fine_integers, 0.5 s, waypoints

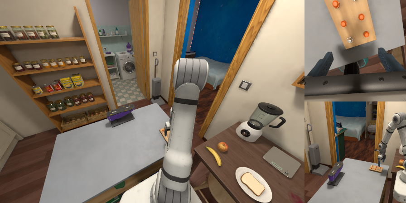R 357 -242 110, -1 0 -100, -29 -96 0, 95. Base. Camera 1 111 791, 71 -36 -61, -45 -89 0
35679,-24202,10954,-31072,4530,111,9490,0,0,0

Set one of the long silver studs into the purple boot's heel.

36632,-23144,6466,-30321,8308,-42,3240,8,0,-2
